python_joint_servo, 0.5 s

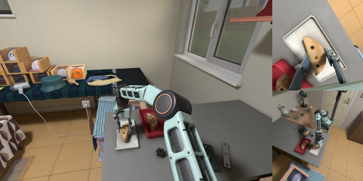R joints -4 59 39 61 -36 71 -130, 622 249 1002, 0 -1 -100, 15 99 -1, 54. Torso joints 436. Base. Camera 11 140 1602, 89 5 -46, 6 -100 0
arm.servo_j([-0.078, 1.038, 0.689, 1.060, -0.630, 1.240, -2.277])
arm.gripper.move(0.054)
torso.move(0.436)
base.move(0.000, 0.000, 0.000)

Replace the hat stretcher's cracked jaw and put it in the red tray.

arm.servo_j([-0.075, 1.024, 0.691, 1.060, -0.623, 1.251, -2.272])
arm.gripper.move(0.044)
